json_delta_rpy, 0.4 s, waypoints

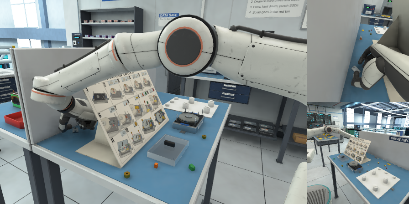R 902 153 14, 47 3 -88, 11 -99 2, 18, tips 24 39 155, 24 95 157, 9 62 105, -14 57 94, -30 55 85. Base. Camera 182 433 369, 66 -69 -31, -71 -70 4

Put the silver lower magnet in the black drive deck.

{"arm": {"position": {"x": 1.5, "y": -0.4, "z": -22.4}, "rotation": {"roll": 0.0, "pitch": 0.2, "yaw": 0.1}, "grip": 0.14, "thumb": {"thumb_x": -0.1, "thumb_y": 0.1, "thumb_z": 0.0}, "index": {"index_x": -0.1, "index_y": -0.3, "index_z": 0.0}, "middle": {"middle_x": 0.0, "middle_y": 0.2, "middle_z": -0.3}, "ring": {"ring_x": -0.1, "ring_y": 0.0, "ring_z": -0.9}, "little": {"little_x": 0.5, "little_y": 0.1, "little_z": 0.1}}, "base": {"forward": 0.0, "left": 0.1, "turn_left": 0.0}}
